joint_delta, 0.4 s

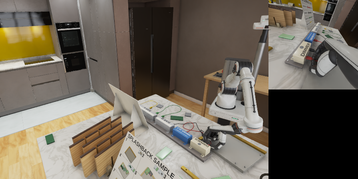R joints -20 40 86 -75 91 132, 701 22 23, 35 -23 -91, -34 -94 11, 0, tips 24 52 155, 27 75 156, 9 62 95, -14 58 85, -30 57 77. Torso joints 491. Base. Camera 1623 164 795, -72 -57 -40, -60 80 -4

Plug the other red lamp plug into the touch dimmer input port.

R500517473498523497501t503517492i503485492m500501495r499502495l500501496 B500500500
